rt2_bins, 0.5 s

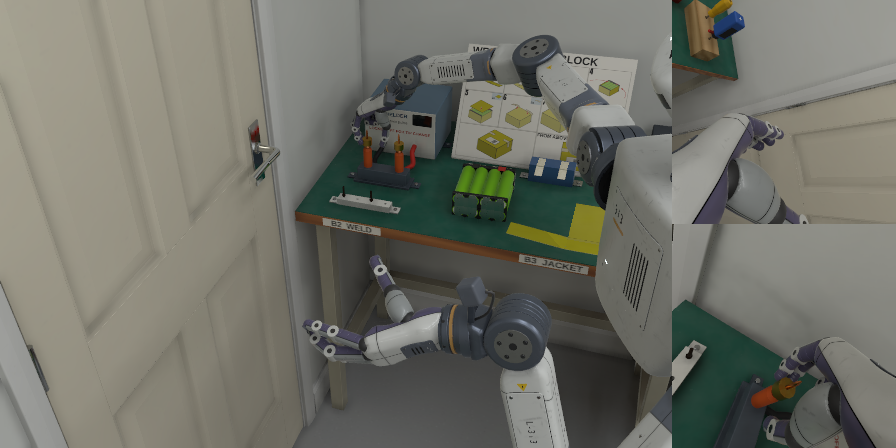R 407 -821 119, 0 0 -100, 84 -54 0, 42, tips 15 20 124, 24 75 126, 7 80 126, -10 40 66, -22 39 60. L 561 104 429, 53 -84 8, -78 -45 44, 96, tips 15 12 123, 21 -106 124, 4 -106 125, -13 -107 122, -28 -104 102. Camera 608 835 1073, -5 -81 -59, -99 10 -6

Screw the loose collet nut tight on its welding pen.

0 140 122 125 128 128 128 175 129 134 127 128 129 127 128 125 127 128 128 127 129 128 127 128 127 128 128 128 128 0 128 128 128 128 128 128 128 128 128 128 128 128 128 128 128
